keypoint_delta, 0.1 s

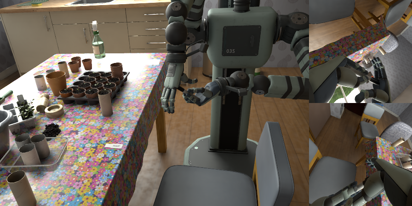R 70 401 752, 40 91 11, -62 36 -70, 81, tips 13 -31 89, 17 110 90, 4 111 91, -10 111 88. L 84 394 772, -76 -51 -40, 57 -82 -2, 2, tips 13 -32 104, 21 -44 106, 5 -48 106, -9 -36 49. Camera 548, -3 48 88, 100 7 0

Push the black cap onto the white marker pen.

R493490495501500499501499499t500500500i500500500m500500500r500500500 L499499499498503501503495501t501492498i499504499m500505498r500500500
